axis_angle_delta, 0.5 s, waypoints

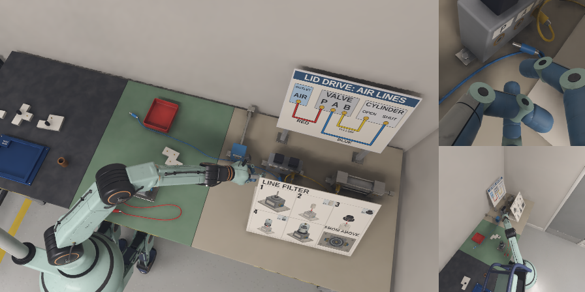R 444 -613 78, 41 -74 -54, -91 -40 -14, 25, tips 0 28 103, 15 9 146, -14 8 147. Base. Camera -14 -581 1408, 37 11 -92, 28 -96 0

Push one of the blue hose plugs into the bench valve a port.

position: 0.9 18.0 4.1; rotation: 0.63 0.32 0.71 32.1; gripper: 2.6; thumb: 0.0 0.0 0.0; index: 0.0 0.0 0.0; middle: 0.0 0.0 0.0
base: 0.0 0.0 0.0
